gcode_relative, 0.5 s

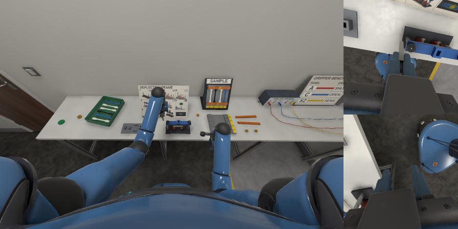R 400 -270 132, 0 0 -100, -100 4 0, 40. L 597 69 221, 8 -3 -100, 2 -100 3, 9. Base. Head 0 54. Camera 104 0 896, 59 0 -81, 0 -100 0

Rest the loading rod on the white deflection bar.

T2 G91 G1 X-4.5 Y-102.6 Z23.4 A0.2 B2.1 C-0.9 S0.0
